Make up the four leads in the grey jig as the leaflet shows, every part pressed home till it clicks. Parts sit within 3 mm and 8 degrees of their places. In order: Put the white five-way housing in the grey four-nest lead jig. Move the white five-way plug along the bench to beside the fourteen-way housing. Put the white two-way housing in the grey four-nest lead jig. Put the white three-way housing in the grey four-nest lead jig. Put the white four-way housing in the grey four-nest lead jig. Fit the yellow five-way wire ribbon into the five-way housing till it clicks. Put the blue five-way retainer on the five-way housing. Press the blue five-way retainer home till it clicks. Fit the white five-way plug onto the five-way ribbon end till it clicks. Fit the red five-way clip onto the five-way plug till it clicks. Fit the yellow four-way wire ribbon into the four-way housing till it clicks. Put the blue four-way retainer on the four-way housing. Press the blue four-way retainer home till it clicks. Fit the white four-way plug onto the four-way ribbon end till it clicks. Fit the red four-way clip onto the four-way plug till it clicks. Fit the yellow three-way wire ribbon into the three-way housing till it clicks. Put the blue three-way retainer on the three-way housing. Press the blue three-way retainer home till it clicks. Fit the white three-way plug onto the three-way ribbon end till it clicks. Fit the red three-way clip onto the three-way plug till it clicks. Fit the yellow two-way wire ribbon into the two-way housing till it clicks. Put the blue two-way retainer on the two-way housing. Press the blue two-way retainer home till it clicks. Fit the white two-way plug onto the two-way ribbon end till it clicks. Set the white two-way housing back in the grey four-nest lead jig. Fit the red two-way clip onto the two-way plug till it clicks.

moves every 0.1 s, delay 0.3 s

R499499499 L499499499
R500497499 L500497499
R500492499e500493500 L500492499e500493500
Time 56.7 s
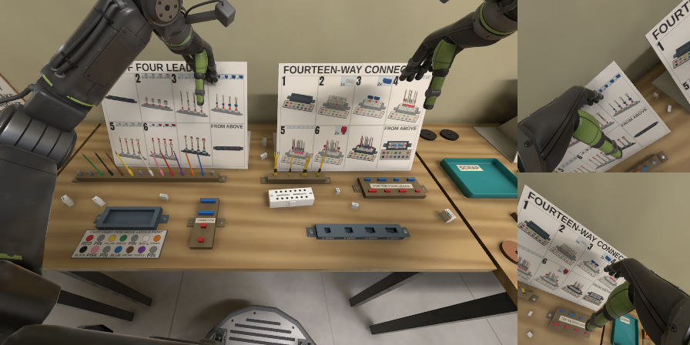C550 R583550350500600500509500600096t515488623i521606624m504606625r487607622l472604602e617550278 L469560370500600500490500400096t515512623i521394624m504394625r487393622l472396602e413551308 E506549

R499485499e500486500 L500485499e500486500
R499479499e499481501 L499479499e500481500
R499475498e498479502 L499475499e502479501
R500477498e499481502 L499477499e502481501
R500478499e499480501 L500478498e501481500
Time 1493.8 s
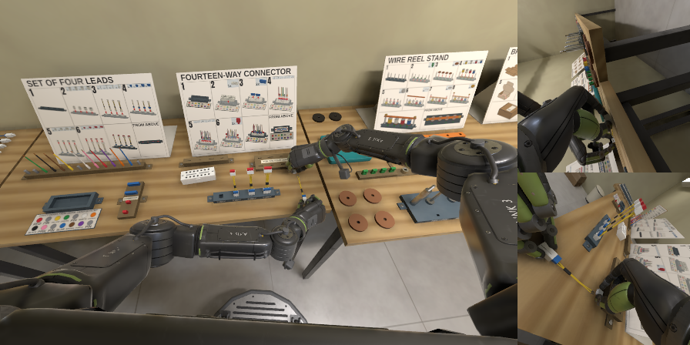C553 R533652366489596526401492487002t515534624i516559626m506544575r490540566l479539560e590570301 L539653335496548588400503494001t515465624i516443625m507455563r490457556l478458551e442614288 E503553

Ri501495499m500500497r500500497l501500497
Rm500500497r500500497l500500498
Rt501504499m500500497l500500498 Li503515494
Rm500500497r500500497l500500498
Rt501503499i501496498m500500497r500501498l500501498 Lt502485495i503516494
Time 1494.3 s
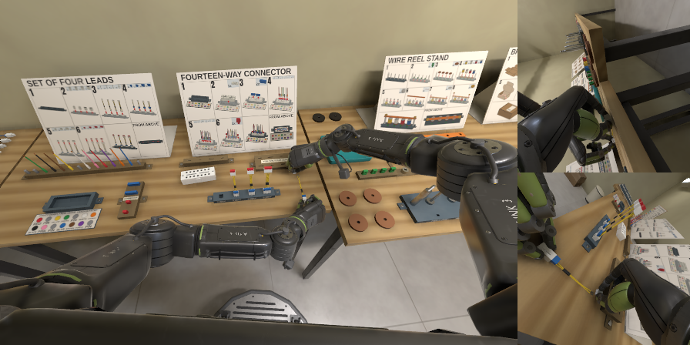C553 R533652366489596526401492487000t515536624i516556625m506544571r490540562l479539556e590569301 L539653335496548588400503494001t516465624i516443625m507455563r490457556l478458551e442614288 E503553

Ri500497499 Lt502484495
Rt501502499i500498499l500501500 Li502517493
Rt501503499i500497499
Rt501504499i501496498 Li502516494
R500500499t501505499i501495498r500501500 Lt502485495i502515494
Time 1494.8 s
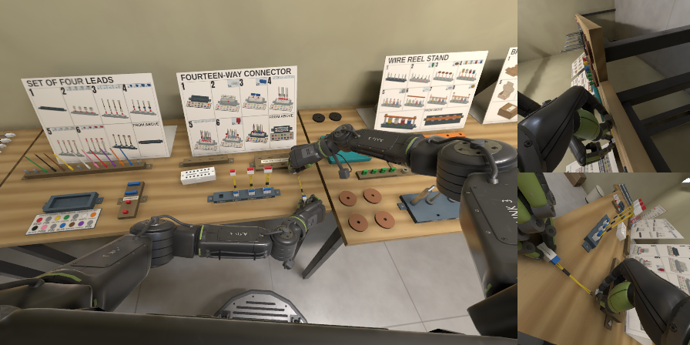C553 R533652366489596526401492487000t515536624i516556625m506544567r490541559l478540553e590569301 L539653335496548588400503494001t516465624i517443625m507455563r490457556l478458551e442614288 E503553

R501500500
R502500501
R502500502 Lt502486496i502514495
R502500502m500500501
R502500502
R502500502 Lt502487496
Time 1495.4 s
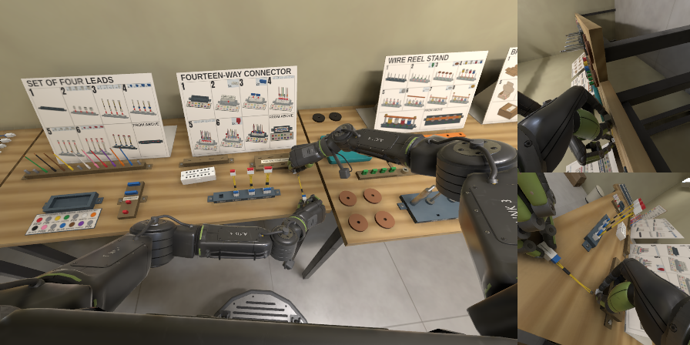C553 R533652366489596526401492487000t515537624i516556625m506544566r490542559l478541554e590570302 L539653335496548588400503494001t516465624i516443625m507455563r490457556l478458551e442614288 E503553

R501500502 Lt501488496i502513495
R501500502 Lt501489497i502512496
R500500502 Lt501490497i502511496
R500500502
R499500502
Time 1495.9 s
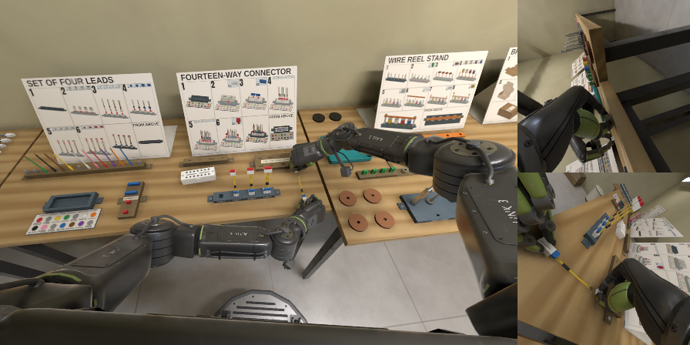C553 R534652368489596526401492487000t515536624i516556625m506544567r490542559l478541554e589570302 L539653335496548588400503494001t516465624i516443625m507455563r490457556l478458551e442614288 E503553

Lt501490497i501510497
R499500501
hold
Lt501491497
Lt501492497i501509497
